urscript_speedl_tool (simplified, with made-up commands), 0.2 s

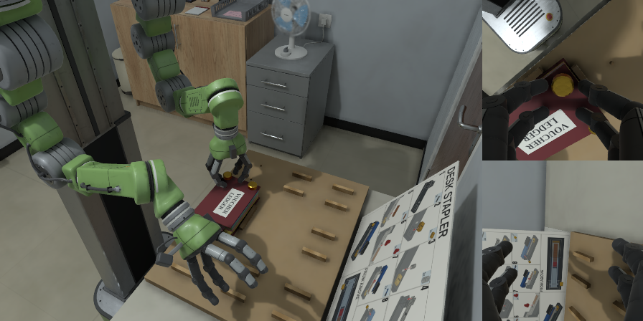R -25 601 356, 64 57 -52, -56 81 20, 114, tips 18 -65 147, 18 65 147, -18 65 147, -18 -65 146. L -49 672 726, 1 100 0, 93 -1 37, 33, tips 19 24 147, 18 -24 146, -18 -24 146, -18 24 146. Base. Camera 1619, -2 64 76, 100 3 0

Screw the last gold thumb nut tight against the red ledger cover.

right: speedl(in_tool([0.000, 0.000, 0.000, 0.00, 0.00, 0.00]), a=5)
right: rq_move(25)
right: set_thumb([0.000, 0.000, 0.000])
right: set_index([0.000, 0.000, 0.000])
right: set_middle([0.000, 0.000, 0.000])
right: set_ring([0.000, 0.000, 0.000])
left: speedl(in_tool([0.008, 0.038, -0.003, -0.01, 0.02, -2.27]), a=5)
left: rq_move(189)
left: set_thumb([0.000, 0.000, 0.000])
left: set_index([0.000, 0.000, 0.000])
left: set_middle([0.000, 0.000, 0.000])
left: set_ring([0.000, 0.000, 0.000])
set_base([0.000, 0.000, 0.00])
